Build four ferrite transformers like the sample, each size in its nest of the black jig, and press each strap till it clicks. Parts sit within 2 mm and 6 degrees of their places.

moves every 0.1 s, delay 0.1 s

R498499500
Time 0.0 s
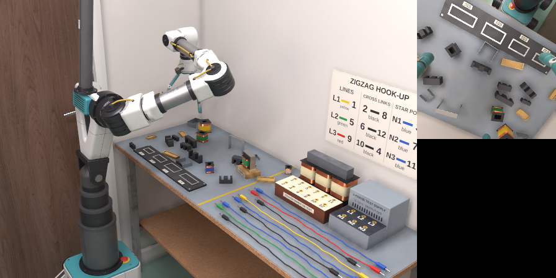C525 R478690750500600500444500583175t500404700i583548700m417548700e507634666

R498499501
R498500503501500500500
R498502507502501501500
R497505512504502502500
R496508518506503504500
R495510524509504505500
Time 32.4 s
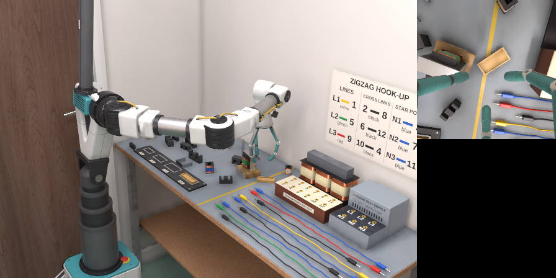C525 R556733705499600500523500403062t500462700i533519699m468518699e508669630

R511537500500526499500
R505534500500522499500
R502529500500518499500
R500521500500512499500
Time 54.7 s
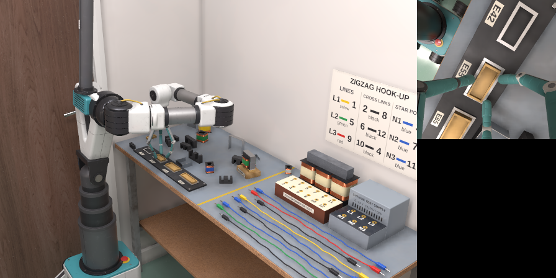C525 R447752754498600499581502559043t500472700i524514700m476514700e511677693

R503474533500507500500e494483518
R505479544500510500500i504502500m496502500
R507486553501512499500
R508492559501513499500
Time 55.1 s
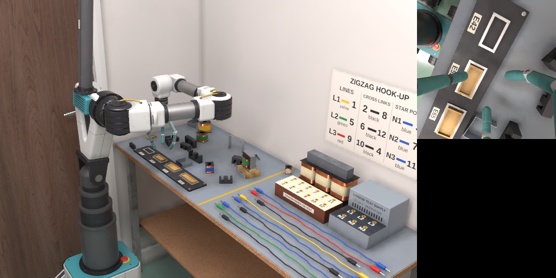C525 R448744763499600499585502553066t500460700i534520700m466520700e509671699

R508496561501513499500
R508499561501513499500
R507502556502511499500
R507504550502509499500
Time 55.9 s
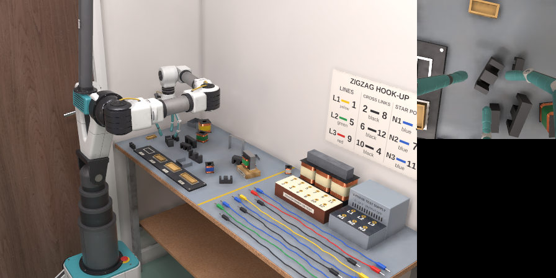C525 R453745797500600499595500532067t500460700i534520700m466520700e498671720

hold
hold
hold
R498504500
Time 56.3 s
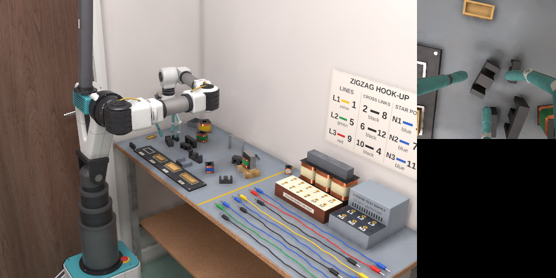C525 R454746798500600500595500532067t500460700i534520700m466520700e498672720

R497509500
R497514500
R498515501
R498514501
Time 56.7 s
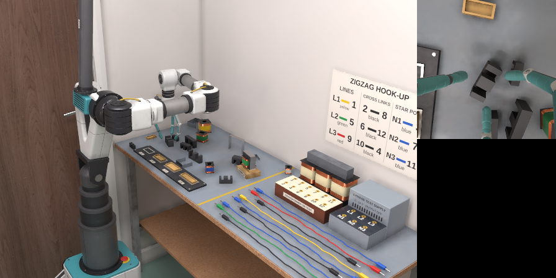C525 R453749798500600500595500532067t500460700i534520700m466520700e498673721

R499512500
R499509500
hold
hold
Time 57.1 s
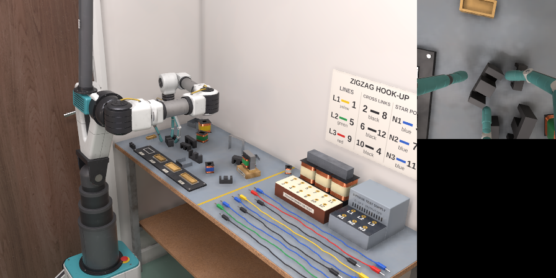C525 R453753798500600500595500532067t500460700i534520700m466520700e497675721

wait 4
R498499501
hold
hold
hold
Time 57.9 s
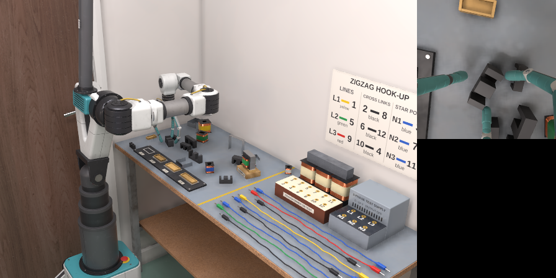C525 R453754798500600500595500532067t500460700i534520700m466520700e497676721

hold
Rt500504501i494497500m506496500
hold
Rt500504501i494497500m506497500
Rt500505500
Rt500506500
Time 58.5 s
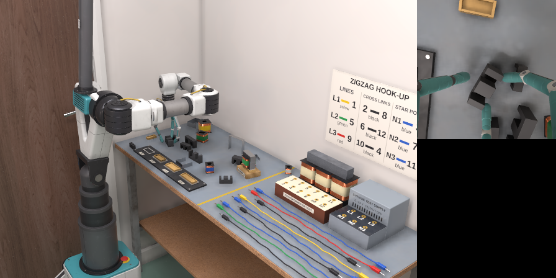C525 R453753798500600500595500532054t500465701i528517700m472517700e497676721

Rt500506500
Rt500505500m500499500
Rt500506500
Rt500506500
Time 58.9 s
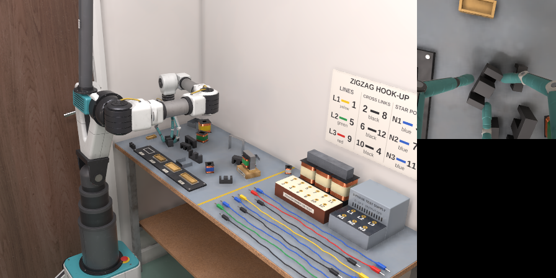C525 R453753798500600500595500532048t500472701i527516700m473516700e497676721

Rt500506500
Rt500506500
Rt500507499
Rt500508498i500499500m501499500
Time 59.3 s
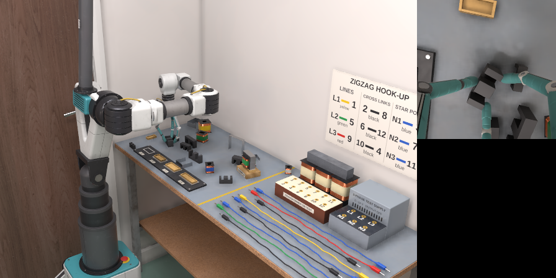C525 R453753798500600500595500532044t500479701i527517700m473516700e497676721

Rt500509497i500497499
Rt500509497i499496499m501497499
Ri499494499m501495499
R499495500t500508498i498493499m501493498
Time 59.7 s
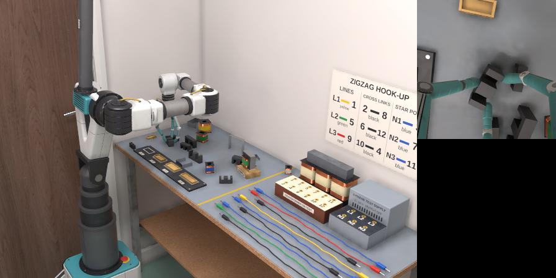C525 R453754798500600500595500532043t500482700i528517699m473518699e497676721

R499487499i497492500m501492499
R499478494500499500500
R500471484501498499500
R502470472501496498500
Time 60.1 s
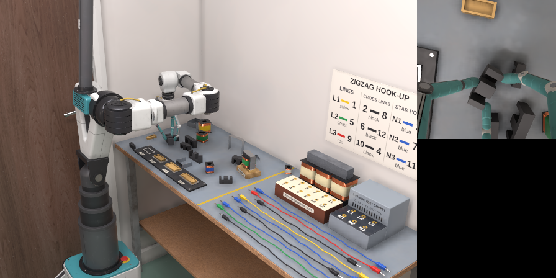C525 R453748796500600500595500532042t500481700i527516700m473516699e498673719

R503473461500495498500
R504479451500494498500
R505485445500492497500
R506490440500491496500
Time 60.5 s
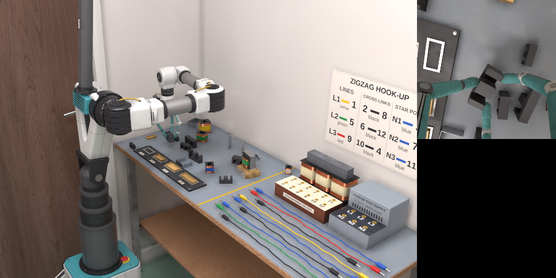C525 R455741782503600502592497539042t500481700i527516700m473516699e505668708

R506494436499490496500
R506496434499490496500
R507498433499490496500
R506500434499491496500
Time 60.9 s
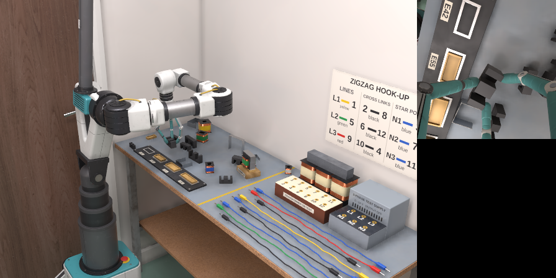C525 R458740763507600503588493548042t500481700i527516700m473516699e510667696

R506501437499492496500
R505503441499493497500e508498448
R505505445499494498500e506499447
R504508455499495498500
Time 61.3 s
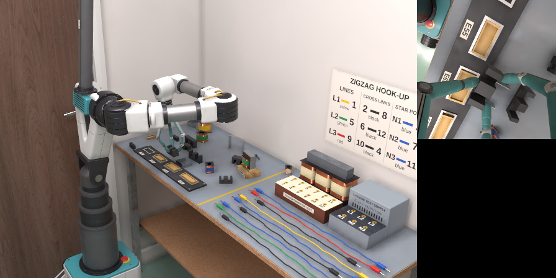C525 R461741741511599504582489556042t500481700i527516700m473516699e514666675

R502511467
R500510481
hold
R499502497
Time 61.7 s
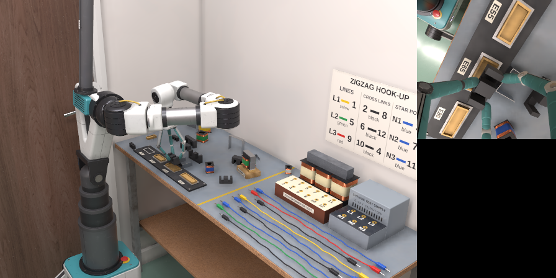C525 R462744732512599504580488558042t500480700i527516700m473516699e515667667

hold
hold
hold
R498501500500499500500
R498503500
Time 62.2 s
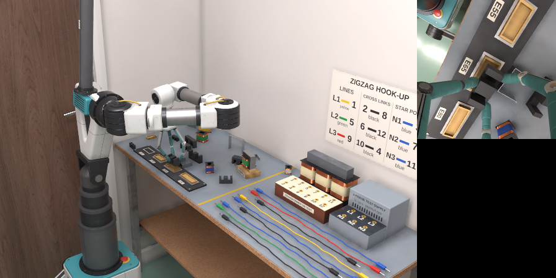C525 R462745732512599503580488559042t500480700i527516700m473516699e515668667

R498505500501498501500
R498505500501498501500
R498504500
R498503500
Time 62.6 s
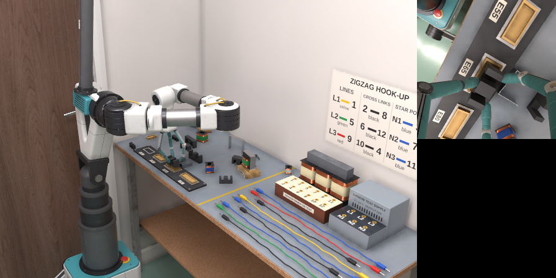C525 R461747731511599504579489560042t500480700i527516700m473516699e515669665

R498502500
R498502500
R497501500
R497500501
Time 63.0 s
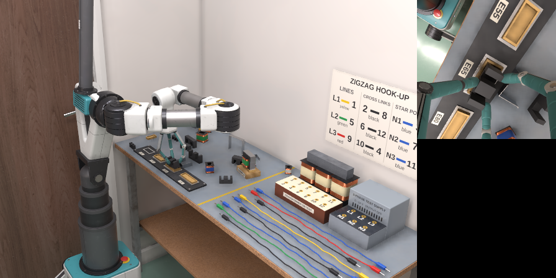C525 R461748731511599504579489560042t500480700i527516700m473516699e515670665

R496499501
R496499501
R498500501499500503500
R501500501498499506500
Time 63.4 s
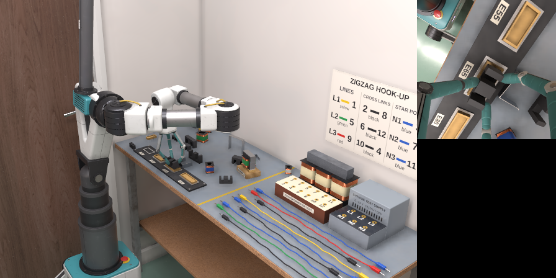C525 R460749732511599504579489560042t500481700i527516700m473516699e515670666

R503501501498499509500
R503501501498500509500
R503501501498501507500
R502501501499501504500
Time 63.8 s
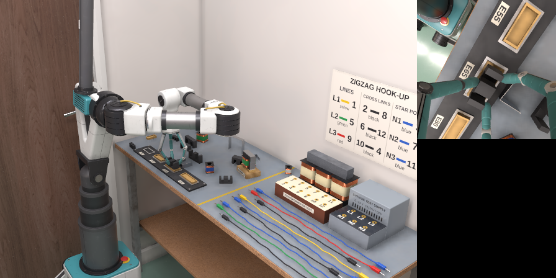C525 R461749732501600502579498561042t500481700i527516700m472516699e515672662

R501501501
hold
R499499500
hold
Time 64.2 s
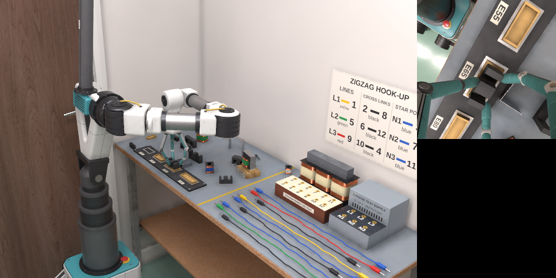C525 R462750732499600502580500560042t500480700i527516700m473516699e515673660

hold
Rt500503499i500500499m501500500
R499498500t500499500i499500500m500499500
Ri501500500m499500500
R499496500t500499500i502500500m498500500
R499492500t500498500i503501500m497501500
R498487501t500498500i503501500m497501500
R498482501t500489499i506503500m493504500
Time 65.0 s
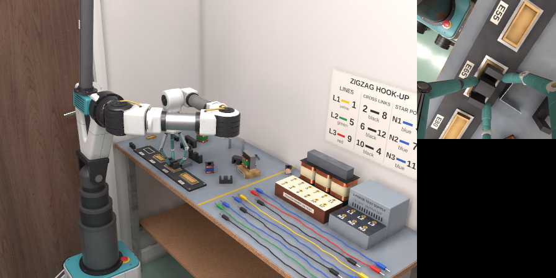C525 R462749732499600502580500560047t500478701i529518700m471517699e515673659

R498479500t500484499i508504499m490506500
R499484500t500488499i505502499m493504500
R499491501i501500500m498501500
Ri498498500m502499500
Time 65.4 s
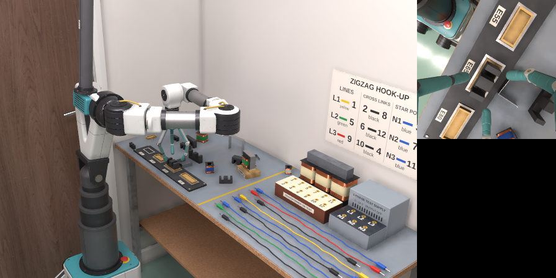C525 R462743732499600502580500560070t500462700i536521699m461522699e515670660

R499499501i497498500m504498500
Rm504498500
Rm503498500
hold
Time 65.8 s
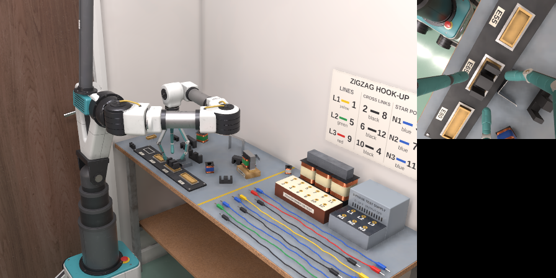C525 R462743732499600502580500560065t500462699i534519699m465520699e515670660

Rm501499500
Rt500490501i496498501m503498501
Rm504498501
Rt500490501i496498501m504498501
Rt500491500i495497500m505497500
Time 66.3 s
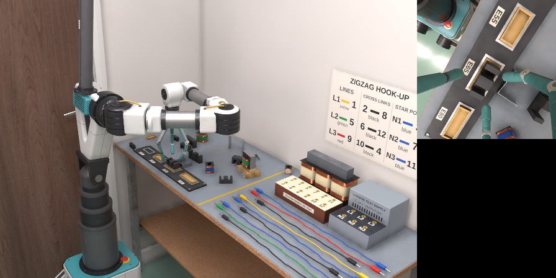C525 R462743732499600502580500560066t500452700i530517700m469518700e515670660

Rt500492499i495497500m505497500
Rt500493499i495497500m505497500
Rt500495499i495497500m505497500
Ri495497500m505497500
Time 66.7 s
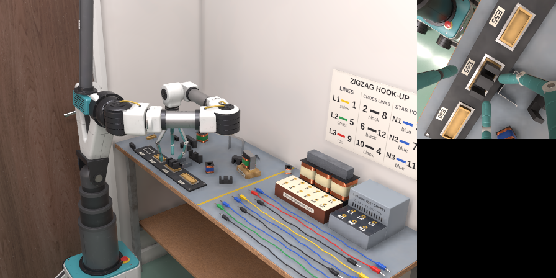C525 R462743732499600502580500560063t500442700i524514700m476514700e515670660

Ri495497500m505497500
Ri495497500m505497500
Ri494497499m505497499
Ri494497499m506497499
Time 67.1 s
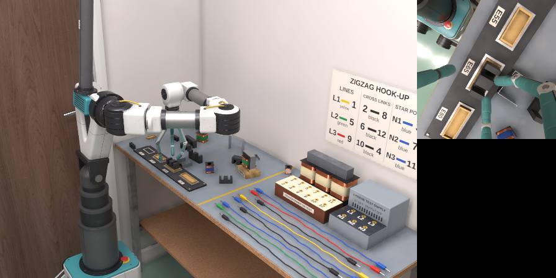C525 R462743732499600502580500560054t500440699i517510700m482510700e515670660

Ri495497499m505497499
Rm504498500
R499499501
R498494503500505500500
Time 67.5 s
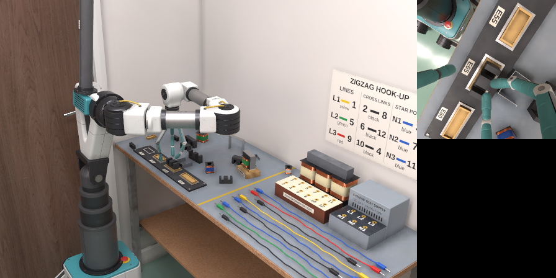C525 R462743732499600502580500560046t500440699i512507699m488507700e515670660

R496490507501510500500
R492488513501517500500e500492511
R489489519501522501500e500492518
R487491524500527501500
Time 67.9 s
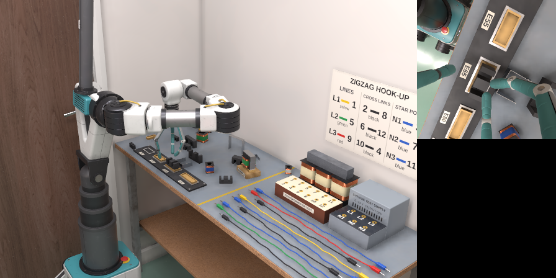C525 R461740734499600502587500550045t500440699i512507699m489507700e515669662

R486493527500529502500
R485494530501531502500
R484495531501533502500
R483496532501534502500
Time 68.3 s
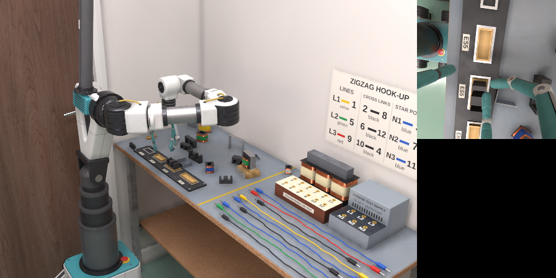C525 R457738743498600503598502519045t500440699i512507699m489507700e514667672

R482497533501535502500
R482498534501537503500e493496533
R481498535501538503500e492497534
R481499536500539503500e492498533
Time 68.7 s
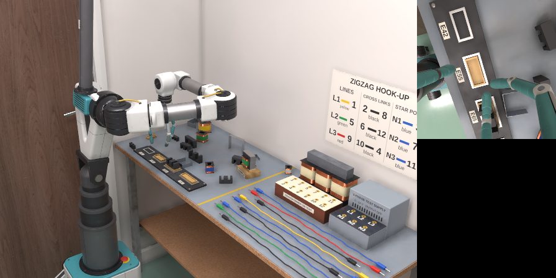C525 R451738754497600505598504478045t500440699i512507699m489507700e513666684

R481499537500539504500e490500534
R481499538500540504500
R480499538500541504500
R480499538500541504500
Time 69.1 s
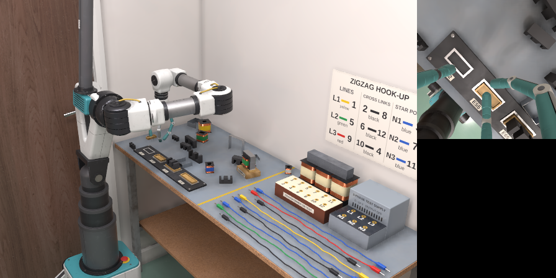C525 R445737767495600506578508438045t500440699i512507699m489507700e510665696

R480499539500541504500
R481500538500540504500
R481500538500540504500
R481500537499540504500
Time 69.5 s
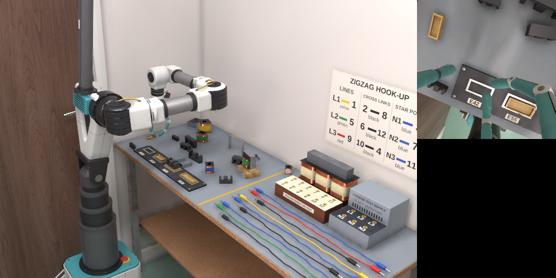C525 R438738781494599508537510407045t500440699i512507699m489507700e504665710

R481501536499539505500
R481502535499538505500
R482503534500537505500
R483504533499535505500
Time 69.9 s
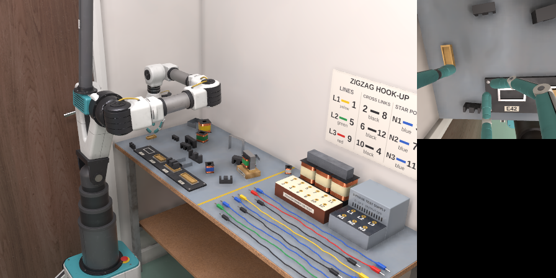C525 R433738793492599510493510401045t500440699i512507699m489507700e498666720

R484505532499534505500
R485507531499533504500
R485509529499532504500
R486512526499531504500
